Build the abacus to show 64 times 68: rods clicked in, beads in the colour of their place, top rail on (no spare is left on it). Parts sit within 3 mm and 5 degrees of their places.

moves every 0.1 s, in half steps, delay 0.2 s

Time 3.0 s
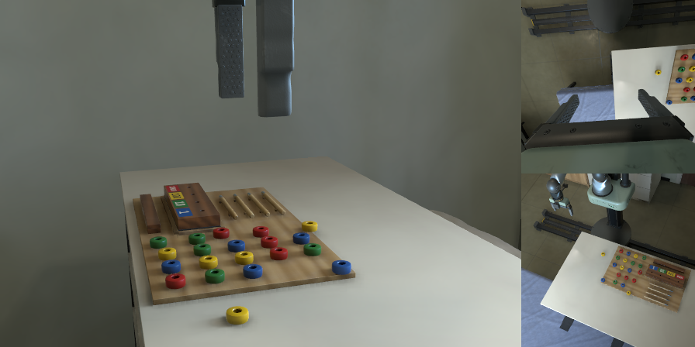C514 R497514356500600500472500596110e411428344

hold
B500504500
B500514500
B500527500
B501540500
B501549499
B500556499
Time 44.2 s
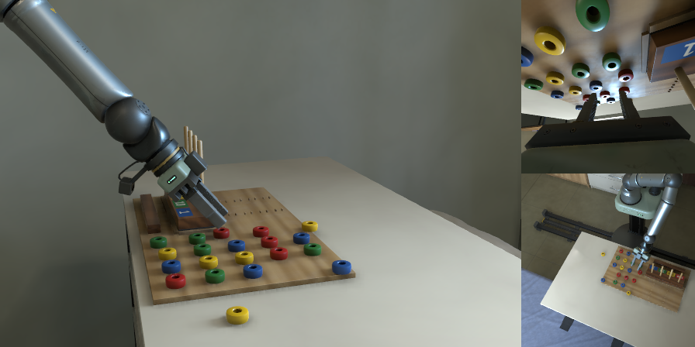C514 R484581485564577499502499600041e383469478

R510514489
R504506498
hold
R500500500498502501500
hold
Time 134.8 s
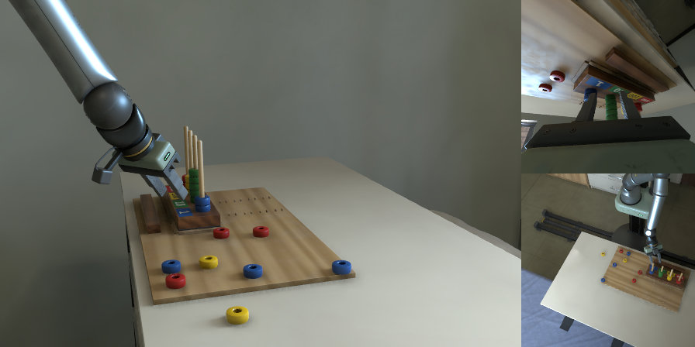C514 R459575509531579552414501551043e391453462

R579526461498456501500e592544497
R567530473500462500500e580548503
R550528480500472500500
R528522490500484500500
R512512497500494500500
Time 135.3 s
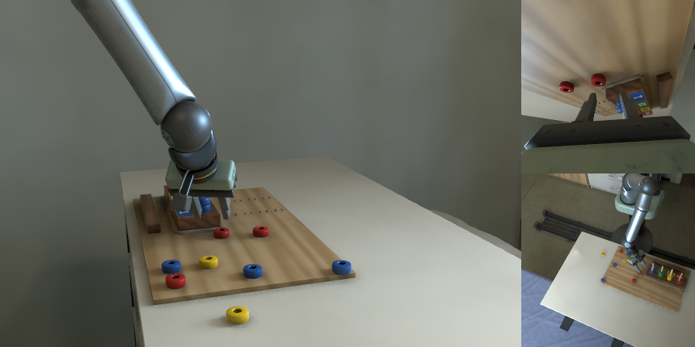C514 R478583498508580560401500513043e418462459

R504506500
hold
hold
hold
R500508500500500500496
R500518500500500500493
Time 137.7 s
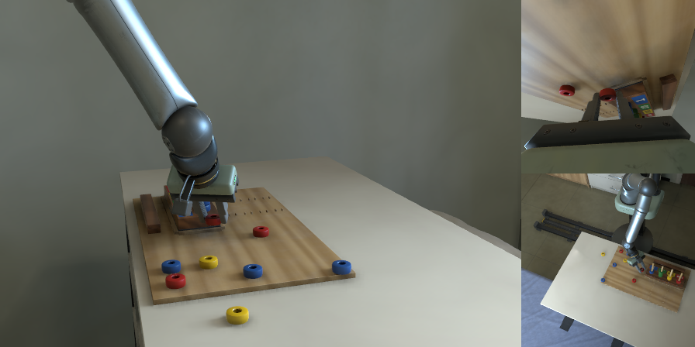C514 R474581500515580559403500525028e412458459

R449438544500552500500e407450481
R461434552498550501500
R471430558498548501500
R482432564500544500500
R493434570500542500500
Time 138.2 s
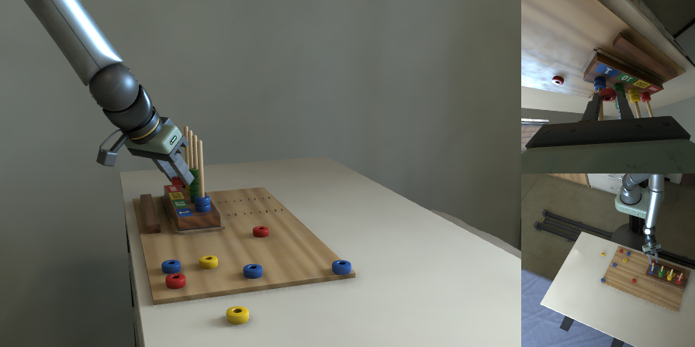C514 R460564513541580544427500568028e389445454

R500440576499540498500
R504448581499536498500
R503460588500532500500
R508470590500528500500
R508484590500522500500
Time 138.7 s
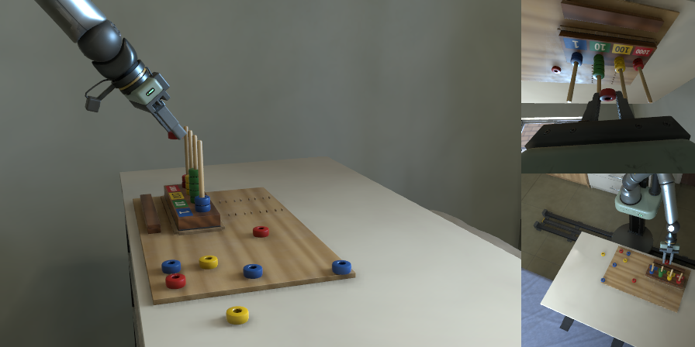C514 R458548531554580527455500589028e386447456

R504496585502514499500
R504506564501508497500
R502510540
R502510519
R502508506
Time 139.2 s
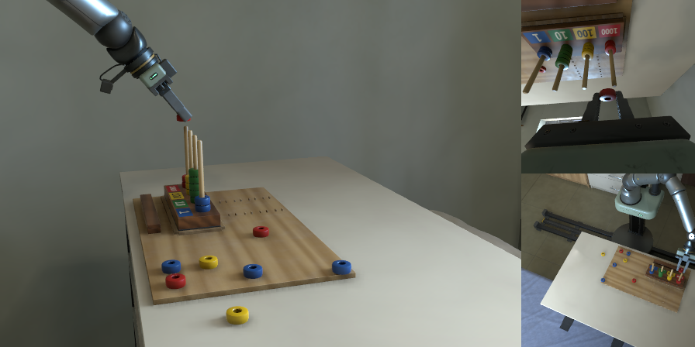C514 R460545554558580516473500596028e388461471

hold
hold
hold
R499502498
R499504498
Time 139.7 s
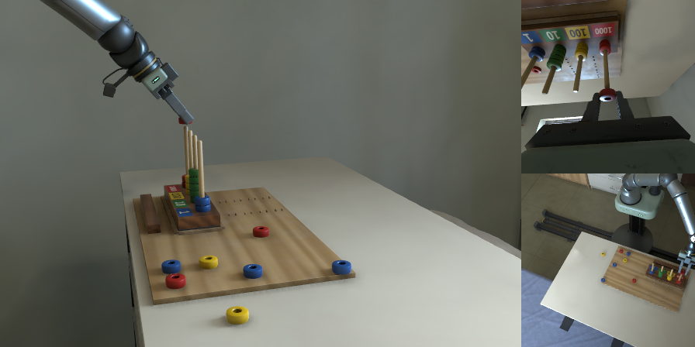C514 R460546557558580516473500596028e389464473

R500508500
R500516500
R500534500
R500552500
R500572500
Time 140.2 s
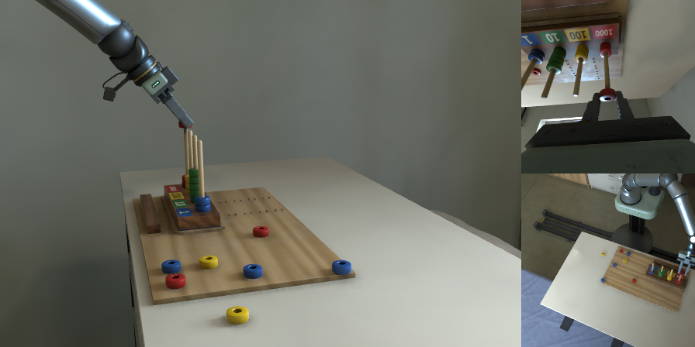C514 R460549556558580516473500596028e389465473

R500586500
R500584500
R500570500
R500546500
R500524500500500500514
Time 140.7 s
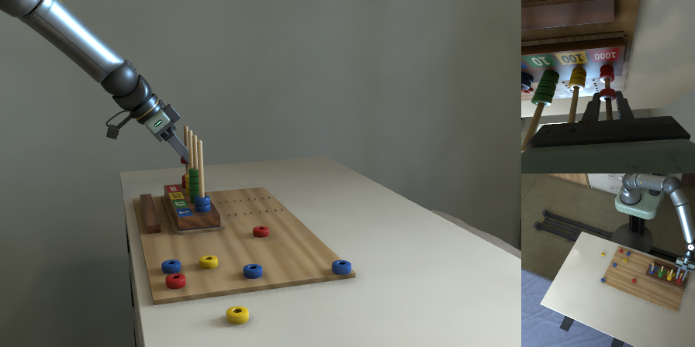C514 R460572556558580516473500596028e388476481

R500508500
R500502500
hold
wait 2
R489494496500502500500
R477490486500504500500
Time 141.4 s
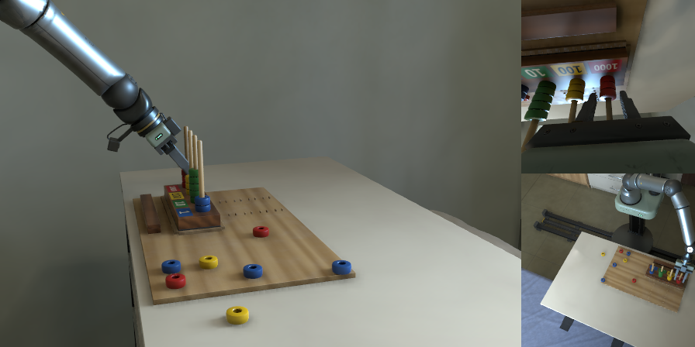C514 R460575556558580516473500596042e388478482

R469488463500510500500
R469492437500518500500
R481498415500528500500
R495504398500536500500
R505508391500538500500
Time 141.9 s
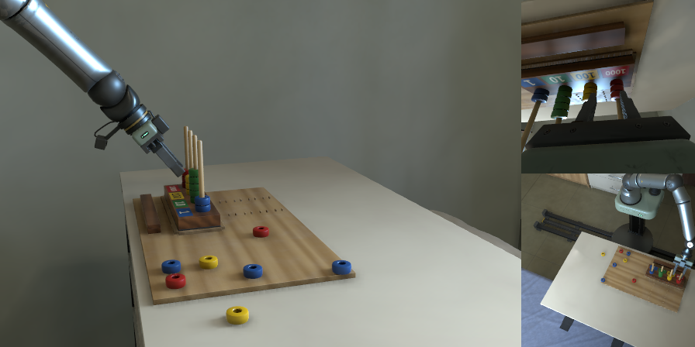C514 R454573546560580510484500599042e378471479

R508510392498538501500
R510510391498540501500e499484487
R512510392500540500500e504486489
R517510393500538500500
R517512393498538501500
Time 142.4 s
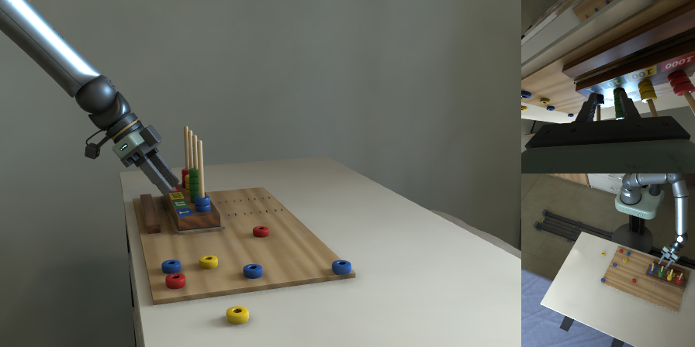C514 R455575519559580490517500599042e375467476

R519510392498540501500
R519510394500538500500
R519510394500538500500
R520510395498540501500
R520510395498540501500
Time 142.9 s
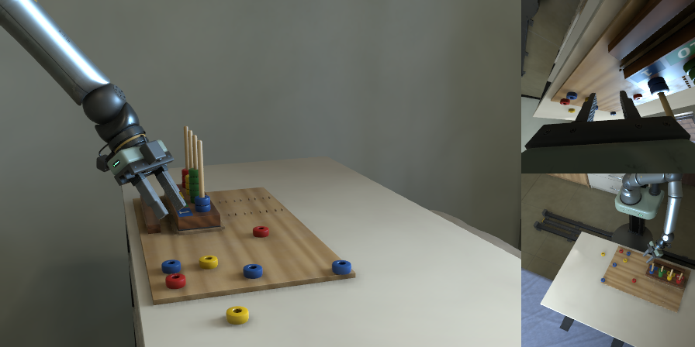C514 R460578485551580468555499584042e379464474

R518510394500540500500
R517510393500540500500
R517512397500538500500
R512514412500532500500
R507516431498526501500
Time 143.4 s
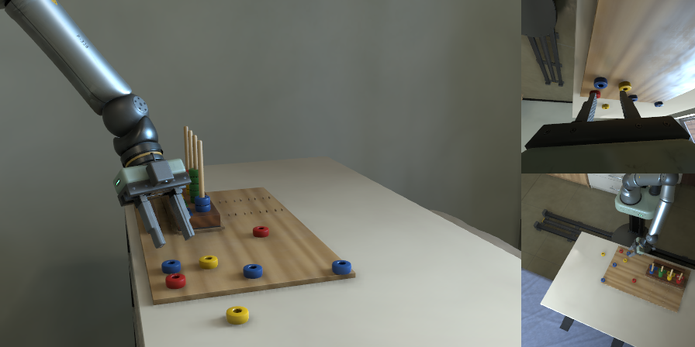C514 R465581459536580452580500560042e388464473

R505514461498516501500
R503512486
hold
R500502500
hold
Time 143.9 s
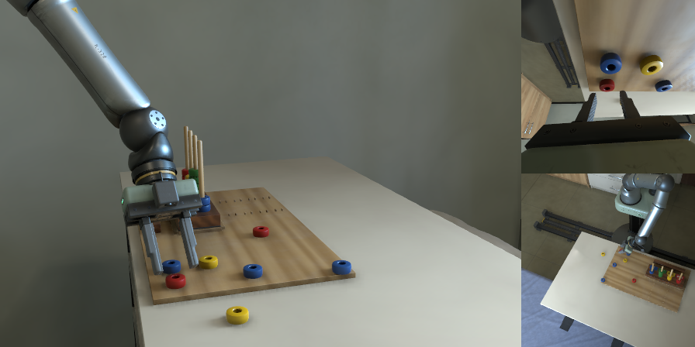C514 R467585443526580445590500543042e396467473

hold
R500508500500500500496
R500518500500500500493
R500520500
R500518500
R500512500
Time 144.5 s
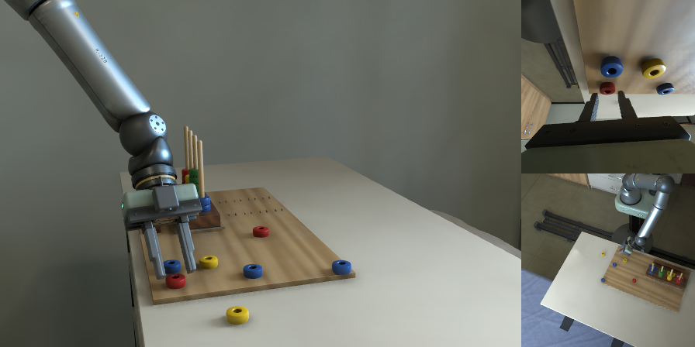C514 R467588443526580445590500543035e397469475

hold
hold
R500500500500500500465
hold
hold
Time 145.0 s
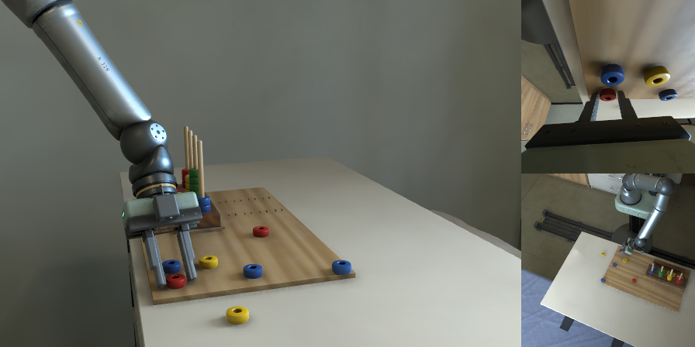C514 R467590443526580445590500543035e398471476

hold
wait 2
R499488503
R499476509500498500500
R497464529500490500500
R496456556500480500500e467464484
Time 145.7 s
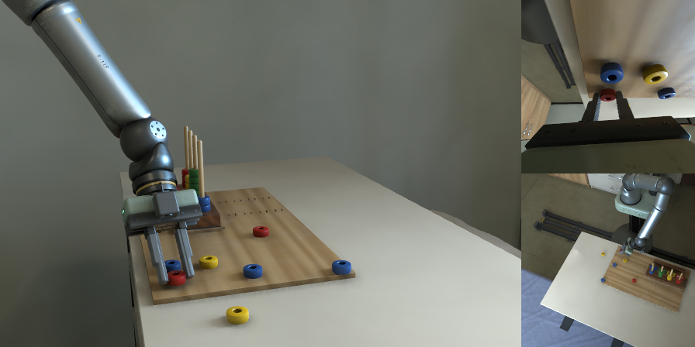C514 R467588444526580446590500543028e397470475

R493456579500472500500e461468484
R492460593500468500500
R491460600500466500500
R488458599500464500500
R487458597500464500500
